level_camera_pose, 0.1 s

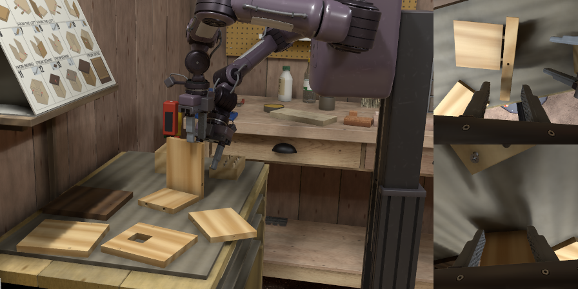R -26 512 1692, -27 86 -43, 85 0 -52, 60. L -47 401 1585, 0 100 0, 53 0 85, 45. Base. Camera 595, 1 26 97, 100 -2 0
R494628673473586457585500448060 L488600646500600500553500585045 B500500500

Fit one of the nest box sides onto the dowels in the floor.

L487595645501600501558499581080
